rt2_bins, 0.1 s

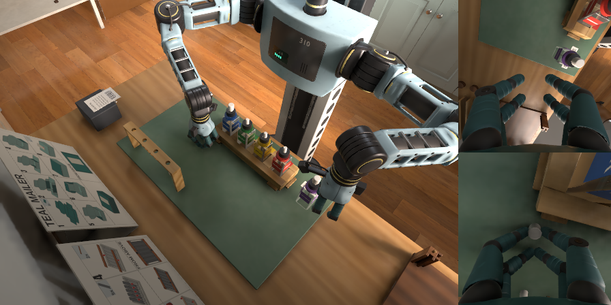R 434 -97 827, -1 0 -100, -27 96 0, 15, tips 18 -15 130, 19 16 131, -19 6 127, -19 -7 128. L 432 364 1026, -1 0 -100, -94 -35 0, 30, tips 19 24 131, 19 -23 131, -19 -23 131, -19 23 131. Base. Camera 803 404 1659, -40 -40 -83, -71 70 1

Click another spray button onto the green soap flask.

0 128 128 128 128 128 128 255 128 128 128 128 128 128 128 128 128 128 128 128 128 128 128 128 128 128 184 128 128 128 128 128 128 128 128 128 128 128 128 128 128 128
